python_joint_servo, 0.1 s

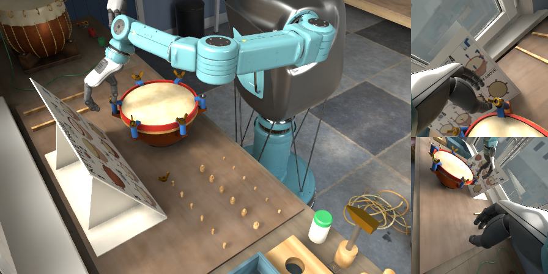R joints 95 77 -67 107 106 -70 -23, 501 -330 212, 0 0 -100, 62 78 0, 26, tips 15 26 125, 24 67 126, 6 67 125. L joints 110 12 -94 77 61 -82 81, 652 41 172, -1 0 -100, -97 -23 1, 40, tips 16 -18 125, 24 -72 126, 7 -73 126. Torso joints 188. Base. Camera 727 934 790, -30 -68 -67, -91 41 -1
right.servo_j([1.655, 1.348, -1.166, 1.864, 1.854, -1.216, -0.397])
right.gripper.move(0.026)
right.move_thumb(0.015, 0.026, 0.125)
right.move_index(0.024, 0.067, 0.126)
right.move_middle(0.006, 0.067, 0.125)
left.servo_j([1.925, 0.202, -1.643, 1.345, 1.058, -1.431, 1.421])
left.gripper.move(0.040)
left.move_thumb(0.016, -0.018, 0.125)
left.move_index(0.024, -0.072, 0.126)
left.move_middle(0.007, -0.073, 0.126)
torso.move(0.188)
base.move(0.000, 0.000, 0.000)

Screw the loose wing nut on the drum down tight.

right.servo_j([1.655, 1.348, -1.166, 1.863, 1.854, -1.216, -0.398])
right.gripper.move(0.027)
right.move_thumb(0.015, 0.027, 0.125)
right.move_middle(0.005, 0.068, 0.126)
left.servo_j([1.917, 0.164, -1.640, 1.263, 1.053, -1.403, 1.373])
left.gripper.move(0.037)
left.move_thumb(0.014, -0.021, 0.124)
left.move_index(0.024, -0.073, 0.126)
left.move_middle(0.007, -0.074, 0.125)
